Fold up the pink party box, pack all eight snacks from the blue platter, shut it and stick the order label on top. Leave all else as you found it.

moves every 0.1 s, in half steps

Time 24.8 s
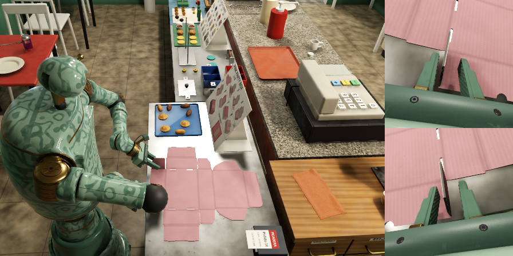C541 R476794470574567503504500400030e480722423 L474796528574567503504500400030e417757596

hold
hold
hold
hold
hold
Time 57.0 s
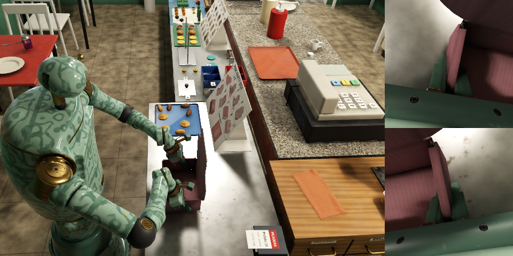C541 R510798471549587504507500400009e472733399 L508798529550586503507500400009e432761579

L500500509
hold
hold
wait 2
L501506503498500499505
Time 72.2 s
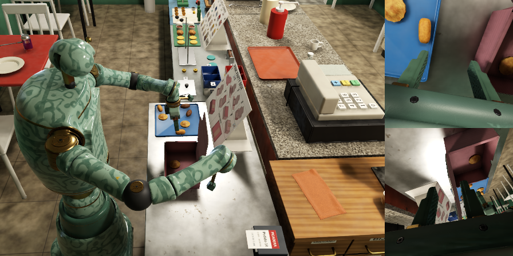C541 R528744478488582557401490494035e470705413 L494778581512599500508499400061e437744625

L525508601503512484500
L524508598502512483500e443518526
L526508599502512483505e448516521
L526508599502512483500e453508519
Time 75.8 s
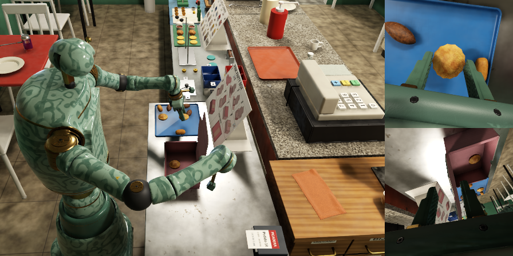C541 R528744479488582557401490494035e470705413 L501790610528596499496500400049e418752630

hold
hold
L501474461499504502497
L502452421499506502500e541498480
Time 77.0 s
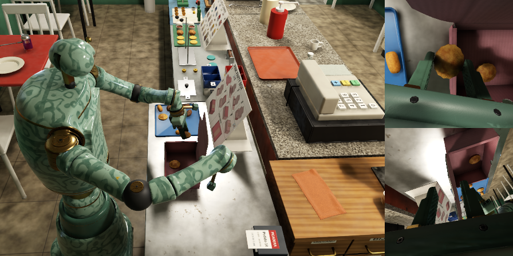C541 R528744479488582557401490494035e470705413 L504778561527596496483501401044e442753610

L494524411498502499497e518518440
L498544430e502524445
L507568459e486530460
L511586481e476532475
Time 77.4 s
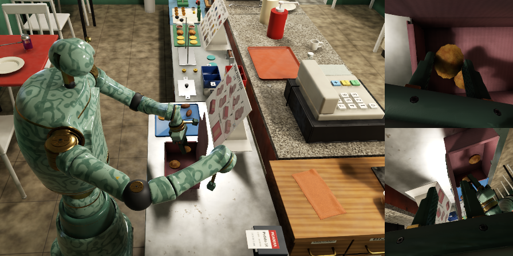C541 R528744478488582557401490494035e470705413 L505790546527596496482500402043e443758598

L512584494
L511566501
L506536501
L501512503
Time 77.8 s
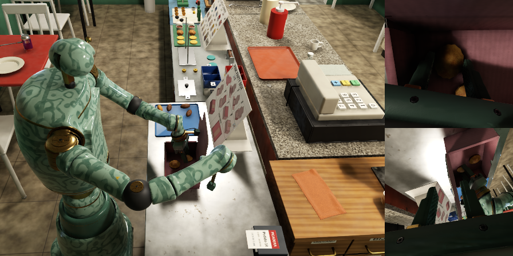C541 R528744478488582557401490494035e470705413 L507802545527596495482500402043e440762596

hold
hold
L500498500500500500513
hold
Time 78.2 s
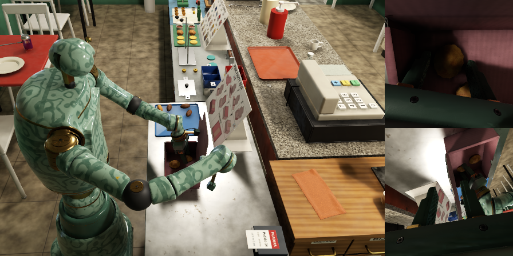C541 R528744478488582557401490494035e470705413 L507802545527596495482500402056e440762596

hold
hold
L497492501
L490456502
L484418506
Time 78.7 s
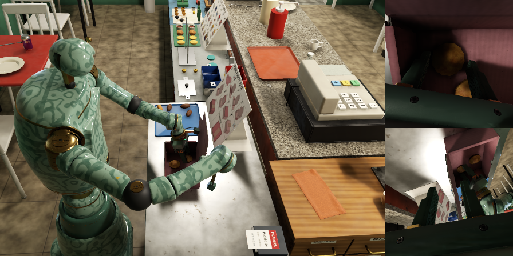C541 R528744478488582557401490494035e470705413 L506800545527596495482500402056e440761597

L484408515
L488416525e518474522
L494436546e509476533
L499456566e496478549
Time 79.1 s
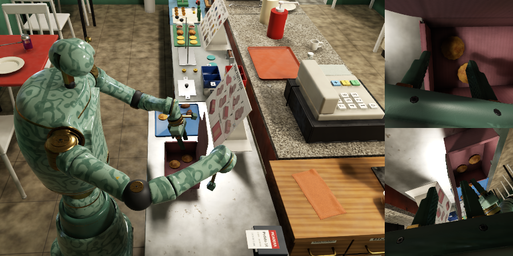C541 R528744478488581557401490494035e470705413 L503781551528596495482500402056e443756602

L501474585500500500500e480484559
L498490597e467490564
L488498599501502498500e453494566
L474500596e441496567
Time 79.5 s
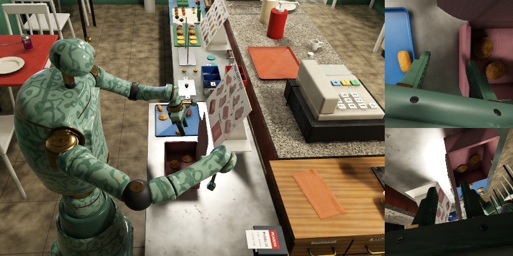C541 R528744479488581557401490494035e470705413 L503777568528596495482500402056e436753616

L458502591499502497500e432496567
L449504588499500497504e420494568
L444506588501500498500e415486566
L443506586501502498500e411480559
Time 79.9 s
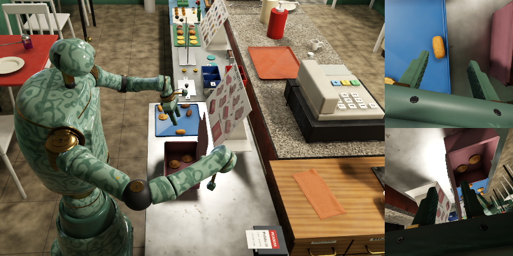C541 R528744479488582557401490494035e470705413 L493778588530595494481500402060e419752630

L442506588e407474555
L442506588498502499500e402466551
L442508588499502497500e400460543
L442506588501500498505e402462533
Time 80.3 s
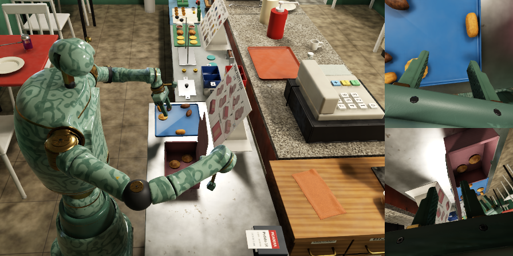C541 R528744479488581557401490494035e470705413 L479780609532594492479499402060e397745641

L442506588501500498500e405470518
L447506583501500498500e415486501
L467504551
L487502518
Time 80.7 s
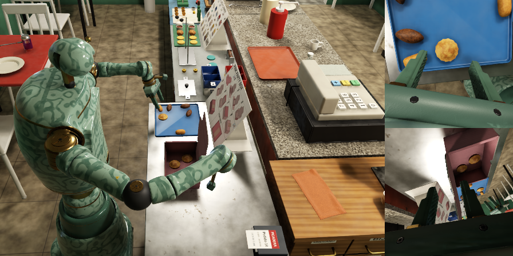C541 R528743479488582557401490494035e470705413 L469780624534594492478500402065e380741642

hold
hold
L504534495
L512566494
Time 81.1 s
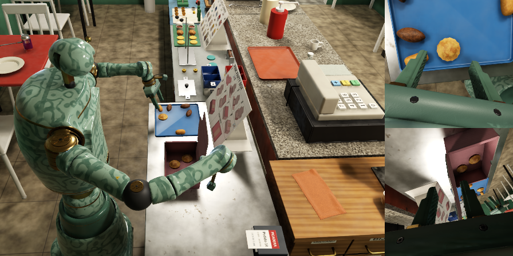C541 R528744479488582557401490494035e470705413 L469783624533594493479500402065e380743641

L513574495
L512566494e504546469
L509558495e504544469
L508550497
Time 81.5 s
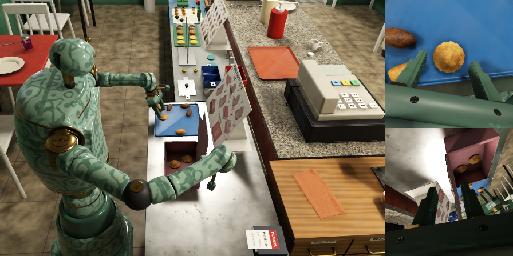C541 R528744479488582557401490494035e470705413 L471798624533594493479500402065e382752635

L505530498
hold
hold
L498500499500500500497
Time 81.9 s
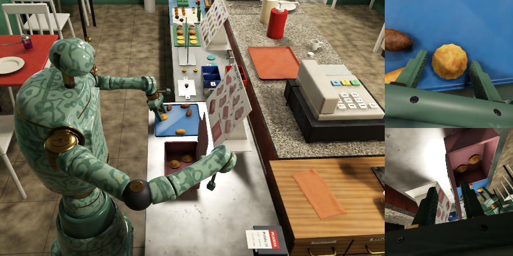C541 R528744479488582557401490494035e470705413 L472802624533594493479500402065e382754634

hold
L500498500500500500497
hold
L500500500500500500497
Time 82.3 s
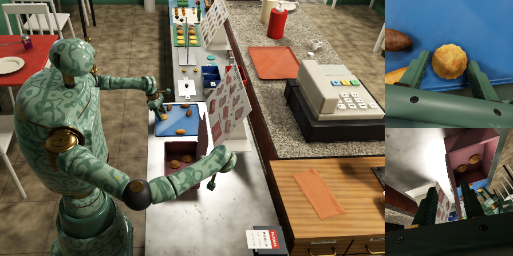C541 R528744479488582557401490494035e470705413 L472802623533594493479500402059e382754634

L498500499
L498498499500500500497
hold
L500500500500500500497
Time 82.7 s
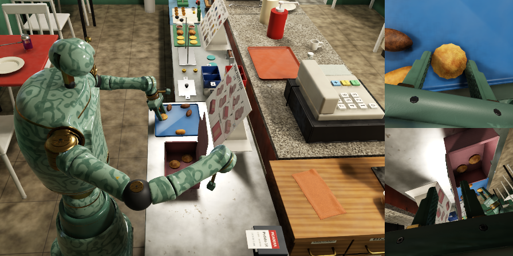C541 R528744479488582557401490494035e470705413 L472802623533594493479500402053e382754634

hold
L498496499
L496476500500500500497
L492454503
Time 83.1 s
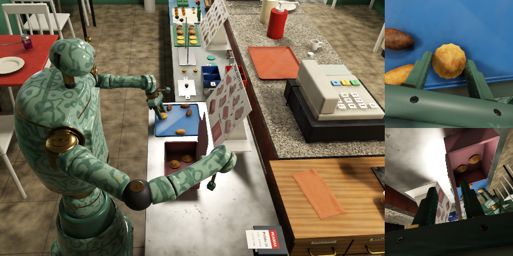C541 R528744479488582557401490494035e470705413 L472798624533594493479500402050e382753635

L489444504e494470522
L488446501500502500497e495472520
L494468499
hold
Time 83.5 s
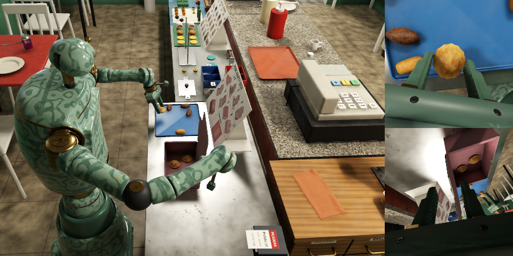C541 R528744479488582557401490494035e470705413 L470790624533594493478500402048e381747639

L500498500500500500497
hold
L501496494500498500500
L515484460500494500497
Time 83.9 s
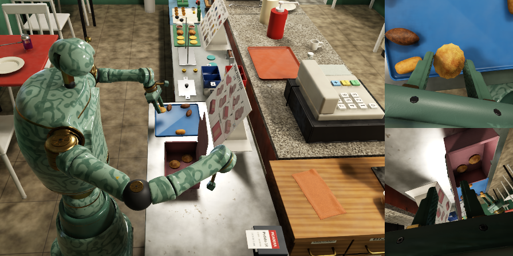C541 R528744479488582557401490494035e470705413 L470789623533594493479500402046e381747639

L528472424500490500500e556502505
L535466408500488500500e575510496
L539466406498486499500e587518486
L544468408498484499500e595526473
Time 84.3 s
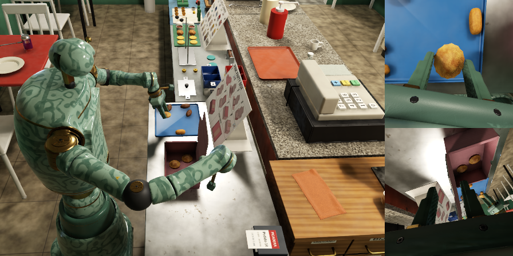C541 R528744478488582557401490494035e470705413 L479782603534594497489501401045e396749638

L549474413497484501497e602528458
L557480414497482501500e606526447
L564484418500480500500e604522437
L567488421500480500500e596516429
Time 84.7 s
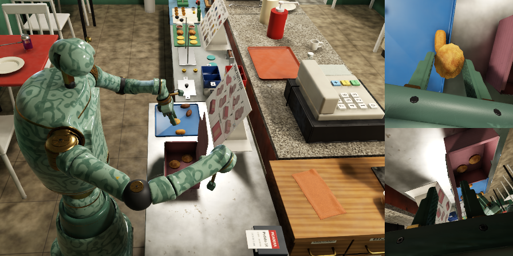C541 R528744479488582557401490494035e470705413 L491779587533594501502501400044e419754627

L565490420498480499500e589510425
L557494419498480499500e579508425
L548496414499484497500e568504424
L537496409498488499500e557500423
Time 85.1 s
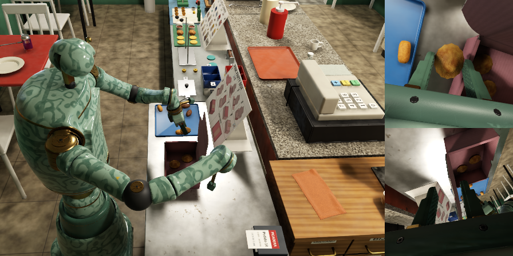C541 R528744479488582557401490494035e470705413 L505778567533594506517501401044e438756611

L525498406498490499500e549500421
L512500401e538502421
L503504397498496499500
L498504393
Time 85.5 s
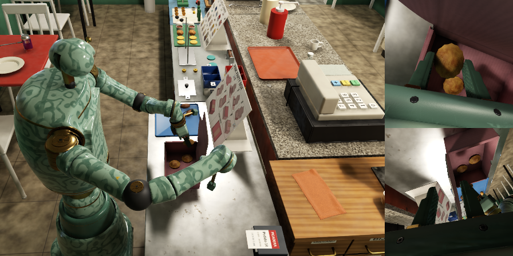C541 R528744479488582557401490494035e470705413 L508778545533594507521500402044e447755594

L494504393
L493504395
L495508395e511494417
L500522413
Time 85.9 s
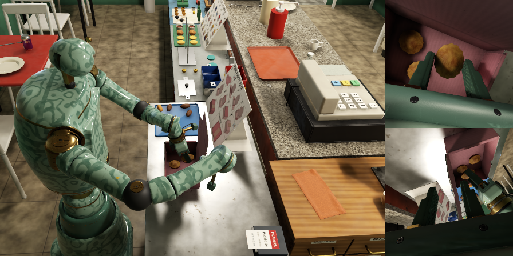C541 R528744478488582557401490494035e470705413 L508780522533594508521500402044e452754576

L503542435
L509568467
L516586490
L515582501
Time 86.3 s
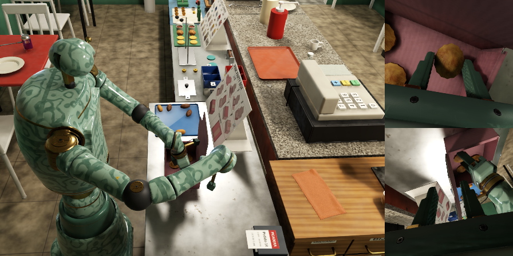C541 R528744479488582557401490494035e470705413 L511795516533594508522501402044e452754569

L512564503
L507536503
L501514503
hold
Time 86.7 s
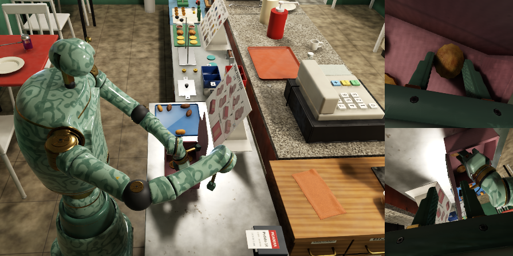C541 R528744478488582557401490494035e470705413 L512802516533594507521500402044e451755570

hold
L499500502500500500513
hold
hold
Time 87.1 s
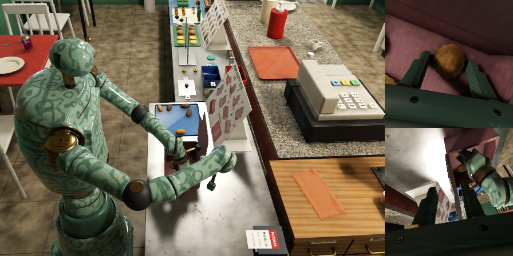C541 R528744478488582557401490494035e470705413 L512802516533594507521500402057e451755570

hold
L497492501
L489456499
L483418498
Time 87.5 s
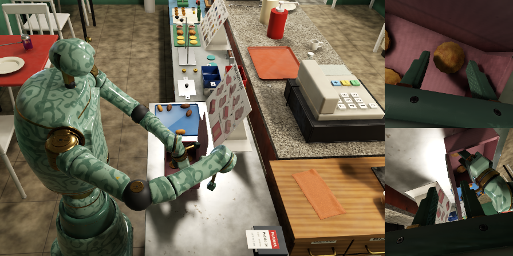C541 R528744478488582557401490494035e470705413 L511798516533594507521500402057e451755570

L481408507
L482416518
L490436540501500503500
L495456562
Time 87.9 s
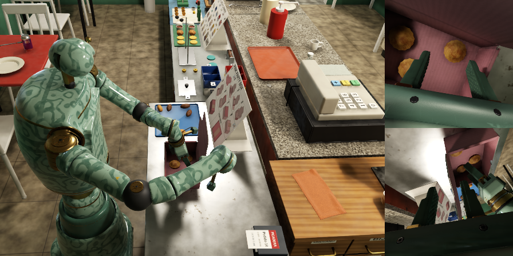C541 R528744478488581557401490494035e470705413 L508780522533594507521500402057e452754573

L499478584500500504500
L503490599500500504500
L503496604500500504500e483508572
L503498604
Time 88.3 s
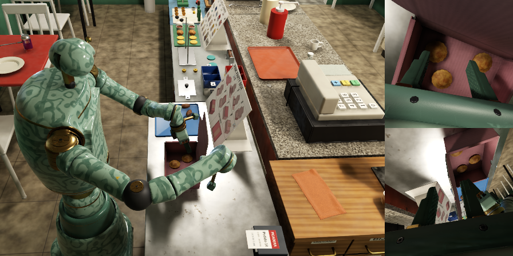C541 R528744479488582557401490494035e470705413 L508778540531595506521500402057e449755587

L504498606500502504500
L502498606501502507500
L497500603499502511500e479492563
L492502600498502517497e478490560
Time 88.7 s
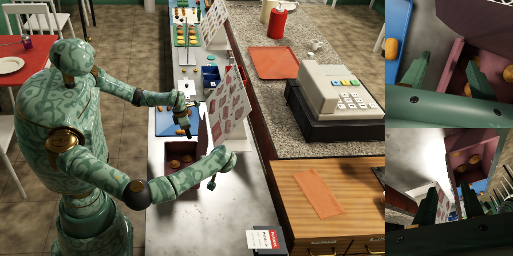C541 R528744479488582557401490494035e470705413 L508778565524597505519500402057e444754603

L481504600497504525500e485468573
L472506600496506531497e490452582
L466506599495508538500e490448571
L466506590495508538497e493444561
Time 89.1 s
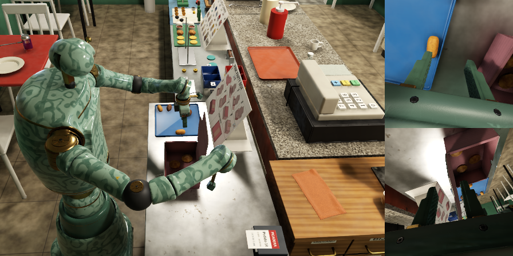C541 R528744479488582557401490494035e470705413 L501779587500600500514500401047e441746619

L478502556497504525500e497458539
R498500499 L490500520500500509497
L497498501
L499498497500500500497
